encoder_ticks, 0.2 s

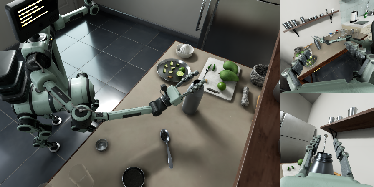R joints 75 56 -82 61 -99 -43 5, 818 -458 252, 81 12 57, 14 -99 0, 46. L joints 85 34 -9 126 -80 84 25, 354 46 454, 36 -91 -19, -93 -36 -7, 116. Torso joints 234. Camera 436 -972 848, 14 62 -77, 98 -21 1
2898,2688,1120,2746,917,1558,2101,46,3020,2439,1947,3482,1138,3001,2336,116,234

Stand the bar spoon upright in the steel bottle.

2899,2688,1120,2746,917,1559,2101,46,3020,2439,1947,3482,1138,3001,2336,116,234
